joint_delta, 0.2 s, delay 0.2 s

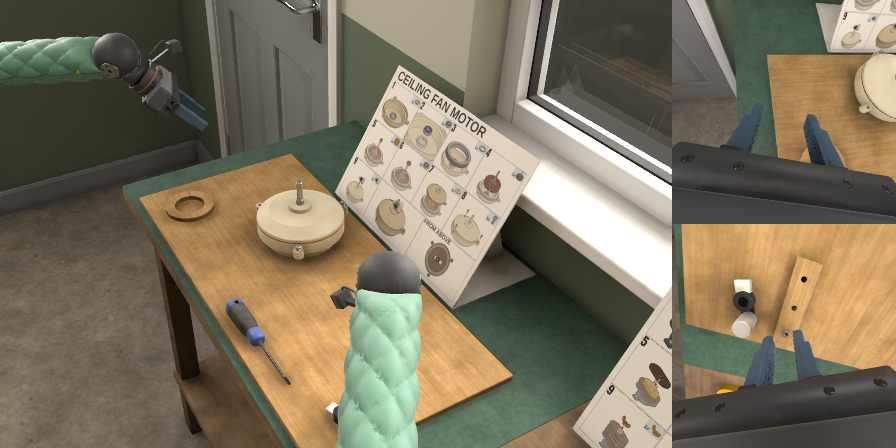R joints 99 60 -93 114 -84 93 -66, 698 -312 64, 0 0 -100, 87 50 0, 23. L joints 102 82 -90 122 -101 59 28, 720 436 159, 66 -21 -72, -30 -95 0, 50. Torso joints 456. Base. Camera 259 -941 936, 40 70 -60, 87 -50 0

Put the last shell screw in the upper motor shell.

R481500495501482484501500 B500500500
